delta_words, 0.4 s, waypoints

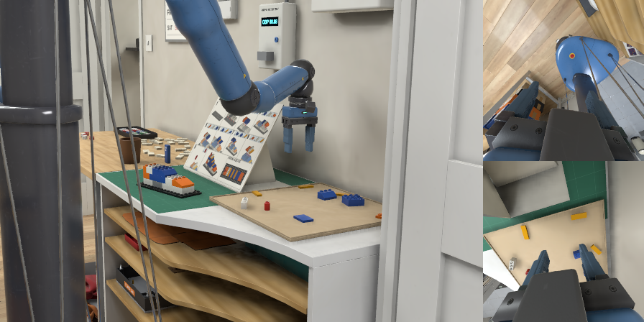R 173 306 1759, 0 100 1, 91 0 42, 61. L -523 351 1516, -2 100 -9, 93 -1 -37, 94. Base. Camera 451, 0 19 98, 100 -1 0

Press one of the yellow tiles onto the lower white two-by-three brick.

R left 2 up 1 tipaway 0 L left 2 down 1 tipaway 0 B503489508
